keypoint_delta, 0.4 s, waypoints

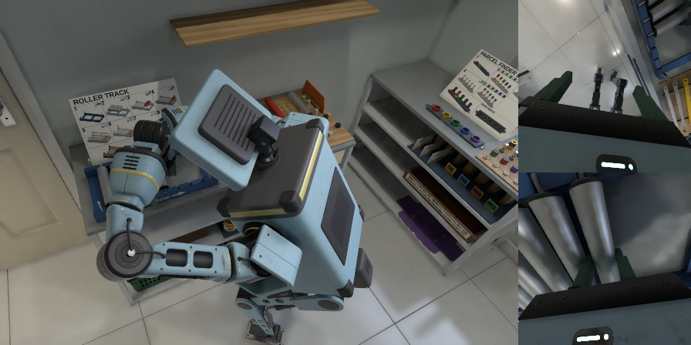R -339 1066 917, 0 100 0, 90 0 44, 37. L -231 815 641, 0 100 0, 31 0 95, 110. Base. Camera 1880, 5 75 66, 100 -7 0

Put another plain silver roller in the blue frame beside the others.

R500500500487500493513500506 L500500500 B500500500
